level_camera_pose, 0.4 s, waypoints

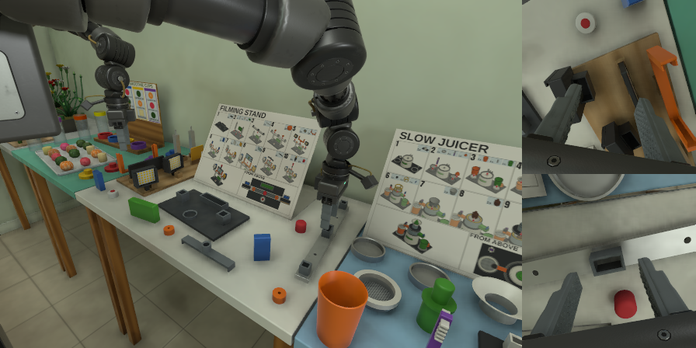R 187 384 593, 0 100 0, -50 0 -86, 58. L -446 283 858, 0 100 1, -28 -1 96, 55. Base. Camera 448, 1 41 91, 100 -2 0
R547596398500600500450500414058 L388571464500600501472499596055 B500500500

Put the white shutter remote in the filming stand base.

L379599449500600500484500599055
